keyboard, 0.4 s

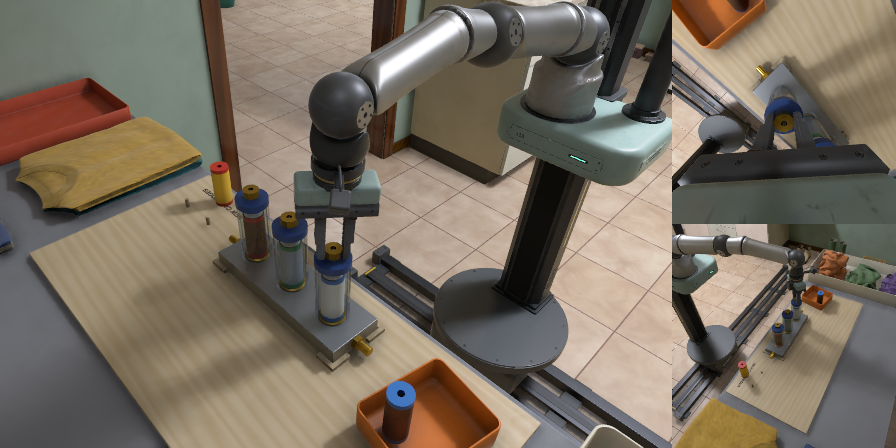R 3 505 570, -3 100 -2, -99 -3 -11, 25. Base. Camera 688, 1 63 78, 100 -1 0

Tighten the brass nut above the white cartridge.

> k1 e44 l2 x9
